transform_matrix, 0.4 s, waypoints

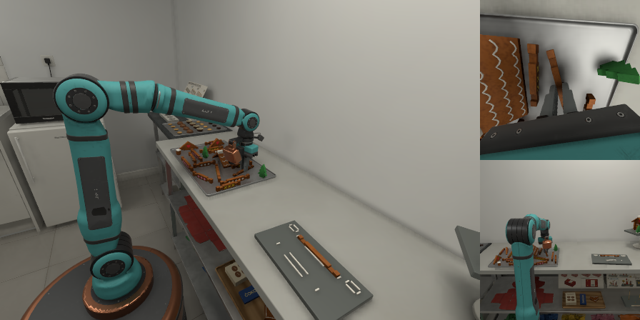R 588 -227 22, 0 0 -100, -6 -100 0, 11. Camera -132 -738 473, 73 54 -42, 62 -79 5
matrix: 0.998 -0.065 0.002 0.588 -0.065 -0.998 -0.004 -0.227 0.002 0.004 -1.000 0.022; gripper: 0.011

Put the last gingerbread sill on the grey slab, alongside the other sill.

matrix: 0.999 -0.052 0.000 0.586 -0.052 -0.999 -0.003 -0.229 0.000 0.003 -1.000 0.053; gripper: 0.000
